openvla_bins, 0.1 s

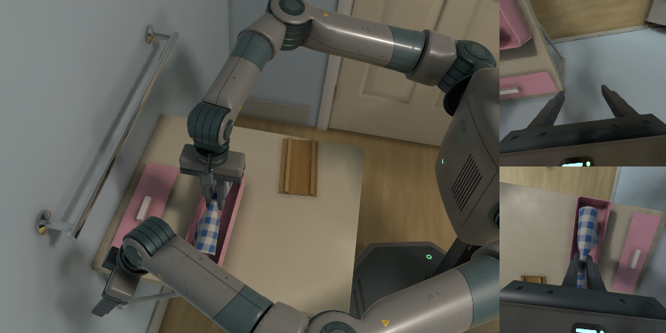R -78 82 1145, -1 62 78, -98 -17 11, 17. L -289 249 1030, -47 47 75, -21 76 -61, 92. Base. Camera 1057, 2 -63 -78

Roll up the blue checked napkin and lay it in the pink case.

130 122 133 128 128 128 22 128 128 128 128 128 128 183 128 128 128
